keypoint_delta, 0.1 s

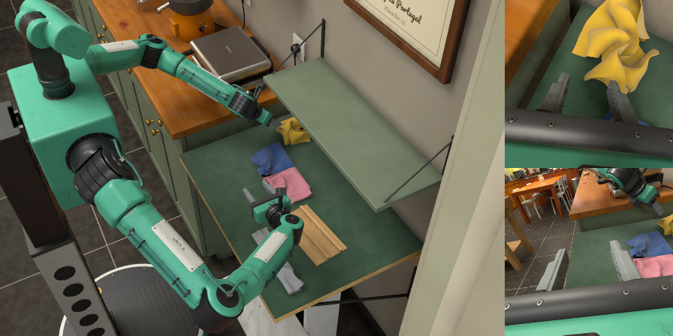R -56 1303 1153, -45 13 88, 89 1 46, 56. L -1 1421 1596, 49 76 43, 67 0 -75, 50. Base. Camera 1504, -4 72 69, 100 5 0

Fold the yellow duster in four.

R500500500500500500500500500 L503504501500500501500500501
